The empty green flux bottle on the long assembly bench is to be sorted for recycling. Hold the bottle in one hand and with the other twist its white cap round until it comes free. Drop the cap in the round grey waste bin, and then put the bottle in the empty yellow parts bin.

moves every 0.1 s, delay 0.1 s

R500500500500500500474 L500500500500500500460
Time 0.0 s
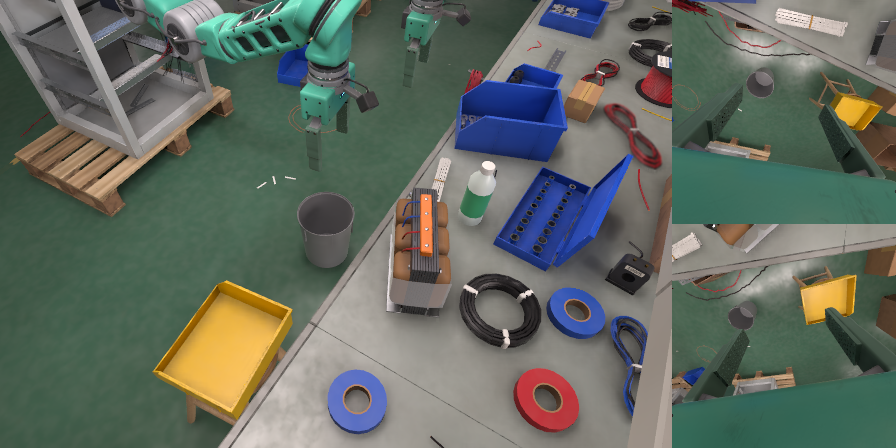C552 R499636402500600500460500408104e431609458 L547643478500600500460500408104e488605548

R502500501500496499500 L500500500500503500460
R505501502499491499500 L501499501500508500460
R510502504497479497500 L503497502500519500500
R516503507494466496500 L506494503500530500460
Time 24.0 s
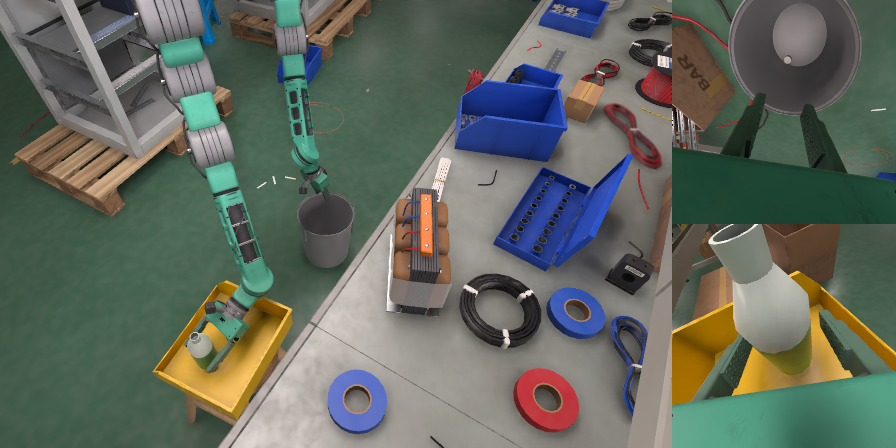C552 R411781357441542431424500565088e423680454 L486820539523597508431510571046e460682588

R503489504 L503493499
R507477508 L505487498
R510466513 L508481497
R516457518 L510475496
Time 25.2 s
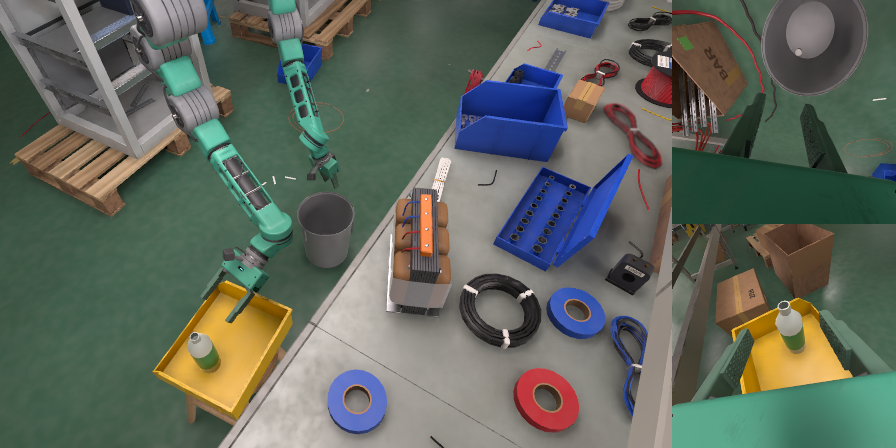C552 R427746376442543431424500565088e408671479 L495798535523597508431510571046e455676598

hold
R500500500
hold
hold
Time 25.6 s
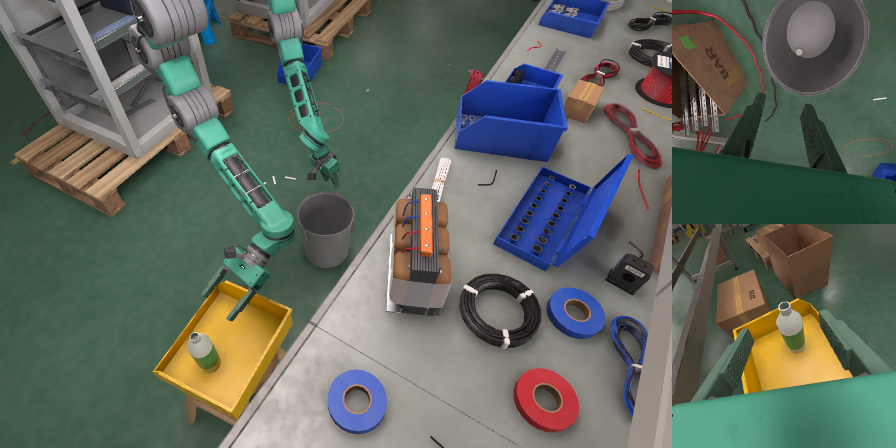C552 R427746376441542431424500565088e408671479 L495798535523597508431511571046e455676598

hold
hold
hold
hold
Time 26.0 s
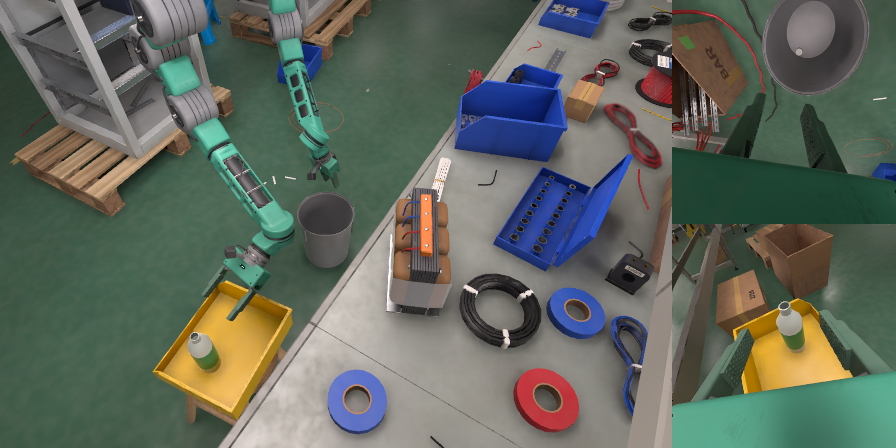C552 R427746376441542431424500565088e408671479 L495798535523597508431511571046e455676598

hold
hold
hold
hold
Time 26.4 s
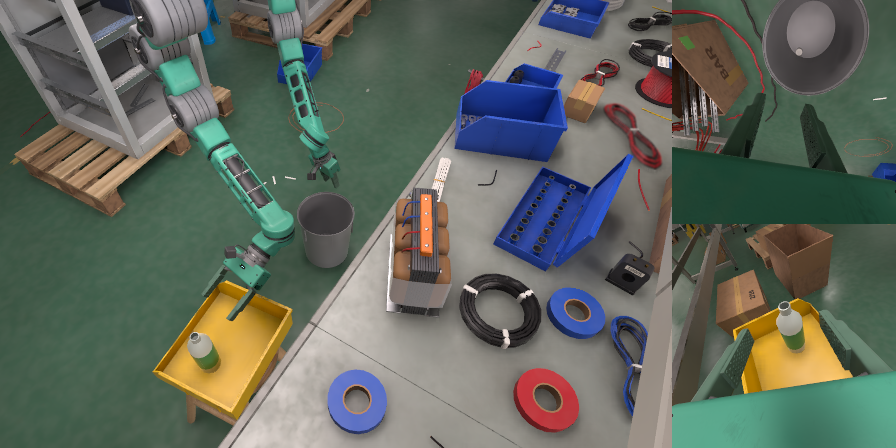C552 R427746376441542431424500565088e408671479 L495798535523597508431511571046e455676598

done
